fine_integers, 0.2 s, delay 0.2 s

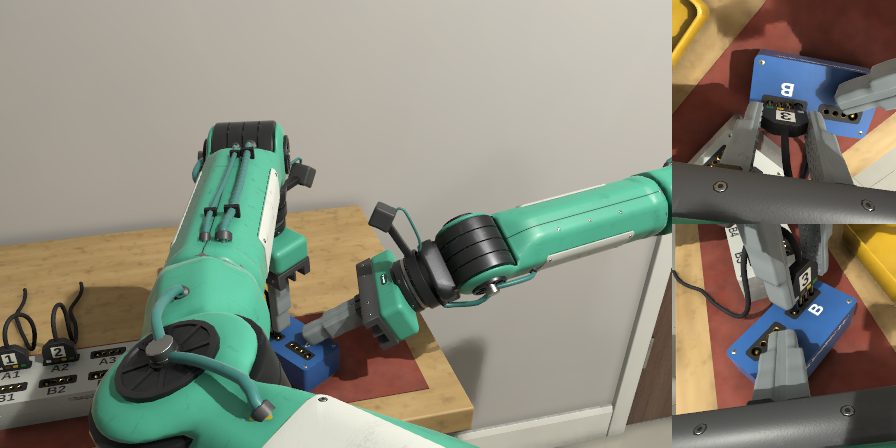R 602 -163 51, 72 47 -51, 56 -83 3, 0. L 658 -147 69, -1 -7 -100, -98 19 -1, 34. Camera 246 369 567, 45 -74 -50, -85 -52 0
60249,-16293,5110,-24047,-7691,-13819,0,65840,-14735,6928,19597,-23870,796,3380

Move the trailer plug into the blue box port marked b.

60187,-16532,2077,-24694,-7735,-12975,0,66020,-14810,5831,19588,-23859,775,0
